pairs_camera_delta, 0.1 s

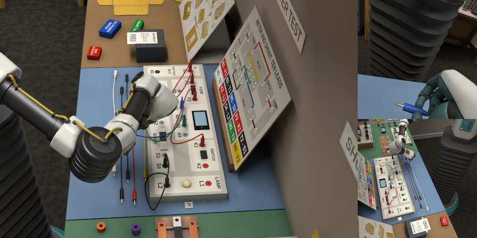R -187 101 1388, -20 88 44, -95 -27 12, 1, tips 17 35 105, 19 56 108, 6 45 63, -10 43 56, -22 41 51. Base. Camera 1131, 3 -72 -69

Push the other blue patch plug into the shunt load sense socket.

position x=+31 y=-37 z=-1 rotation rx=+8.2 ry=-2.8 rz=-4.6 grip=-1 thumb thumb_x=+1 thumb_y=+9 thumb_z=-4 index index_x=+1 index_y=-9 index_z=-5 middle middle_x=+0 middle_y=+0 middle_z=+0 ring ring_x=+0 ring_y=+0 ring_z=+0 little little_x=+0 little_y=+0 little_z=+0 | base forward=+0 left=+0 turn_left=+0.0
